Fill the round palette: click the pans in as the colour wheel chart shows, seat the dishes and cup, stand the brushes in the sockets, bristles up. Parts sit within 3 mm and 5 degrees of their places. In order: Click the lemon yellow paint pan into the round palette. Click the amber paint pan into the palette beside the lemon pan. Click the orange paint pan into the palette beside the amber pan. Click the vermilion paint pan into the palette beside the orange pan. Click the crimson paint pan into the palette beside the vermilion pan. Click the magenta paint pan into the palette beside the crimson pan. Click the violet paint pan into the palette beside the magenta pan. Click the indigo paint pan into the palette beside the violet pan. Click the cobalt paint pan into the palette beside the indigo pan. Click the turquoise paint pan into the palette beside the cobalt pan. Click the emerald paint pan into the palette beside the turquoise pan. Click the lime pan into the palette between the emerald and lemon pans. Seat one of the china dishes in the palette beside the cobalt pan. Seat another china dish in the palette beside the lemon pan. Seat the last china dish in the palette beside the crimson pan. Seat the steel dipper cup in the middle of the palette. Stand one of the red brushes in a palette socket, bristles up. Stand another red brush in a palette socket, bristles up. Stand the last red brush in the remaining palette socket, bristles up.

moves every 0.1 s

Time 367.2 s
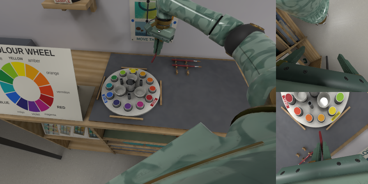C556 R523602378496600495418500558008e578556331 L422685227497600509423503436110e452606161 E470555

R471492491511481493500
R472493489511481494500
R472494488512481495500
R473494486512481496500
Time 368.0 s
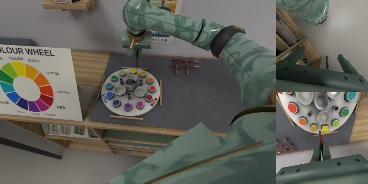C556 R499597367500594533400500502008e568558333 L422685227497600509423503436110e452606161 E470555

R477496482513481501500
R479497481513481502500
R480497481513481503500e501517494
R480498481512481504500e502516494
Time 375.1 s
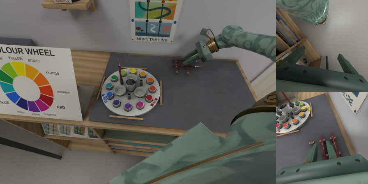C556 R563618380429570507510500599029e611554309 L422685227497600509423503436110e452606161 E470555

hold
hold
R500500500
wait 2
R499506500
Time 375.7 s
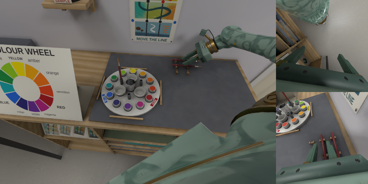C556 R563618381429571507510500599029e611555309 L422685227497600509423503436110e452606161 E470555

R499513500
R500514500
R500512500
R500508500
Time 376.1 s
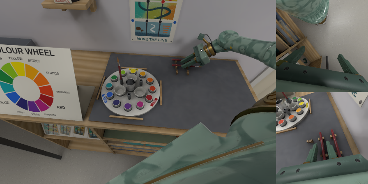C556 R562624381429570507510500600029e609559310 L422685227497600509423503436110e452606161 E470555

R500504500
R500502500
hold
hold
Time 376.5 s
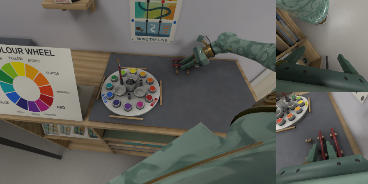C556 R562626381429571507510500600029e608560310 L422685227497600509423503436110e452606161 E470555

R500499500501499500471
hold
R500500500500500500500
hold
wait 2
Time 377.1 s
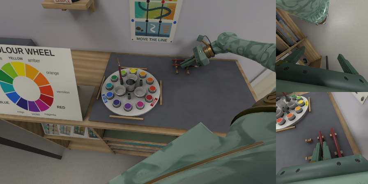C556 R562626381429571507509500600008e608560310 L422685227497600509423503436110e452606161 E470555

R500489500500497497500
R498479501500493494500
R494476501500489490500
R490478500500484487500
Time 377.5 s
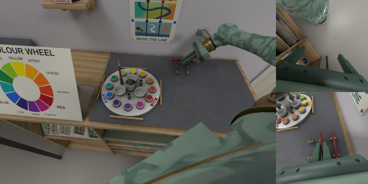C556 R561618381436576500500499600008e607557312 L422685227497600509423503436110e452606161 E470555

R487480499501482485500
R484482498502482485500
R482484496504483485500
R481485495505483485500
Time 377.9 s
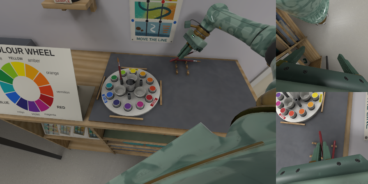C556 R555611380456589488473499596008e601555318 L422685227497600509423503436110e452606161 E470555

R480486494505482485500
R479487493506482486500
R478488492507482487500
R477489491508483487500
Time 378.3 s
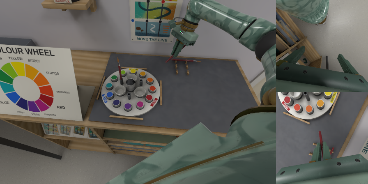C556 R545605377480597489447499585008e595554323 L422685227497600509423503436110e452606161 E470555

R477490490509483488500
R476491489510482489500
R477491489510482489500
R476492488511483490500
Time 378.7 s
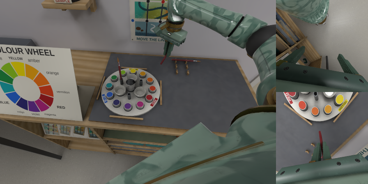C556 R535601373500600501426499568008e590554326 L422685227497600509423503436110e452606161 E470555

R476493486512483491500
R477493485512482491500
R477493484513482492500
R477494483513483494500
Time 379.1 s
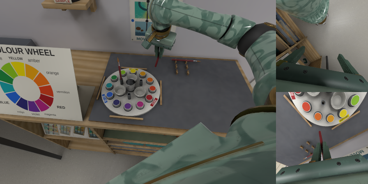C556 R524598367511597522411500545008e585554329 L423685227497600509423503436110e452606161 E470555

R479495483513483495500
R479496482514483495500e492510501
R479497481515483496500
R480497481515482497500
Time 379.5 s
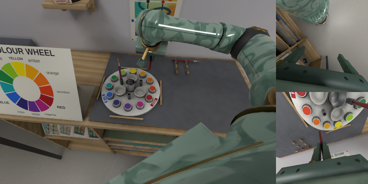C556 R515596359509588546402500520008e581558330 L422685227497600509423503436110e452606161 E470555

R482498481514483499500
R483500480514483500500
R484502481515483500500
R486504482514484501500
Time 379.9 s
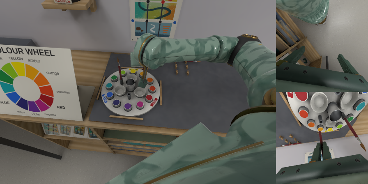C556 R507596350495576565400500493008e579564328 L422685227497600509423503436110e452606161 E470555

R491509489508490501500
R497514496
R500512499
R500508500
